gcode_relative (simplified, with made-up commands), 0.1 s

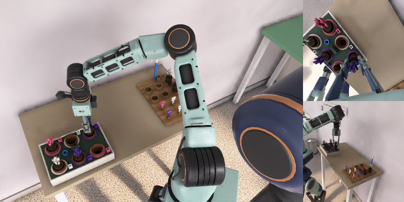R 478 -165 120, 0 0 -100, 38 -93 0, 33. Base. Camera 117 355 1018, 13 -63 -77, -96 -28 7

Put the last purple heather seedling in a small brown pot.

G91 G1 X0.1 Y0.1 Z-7.9 A0.0 B0.0 C0.0 S32.8
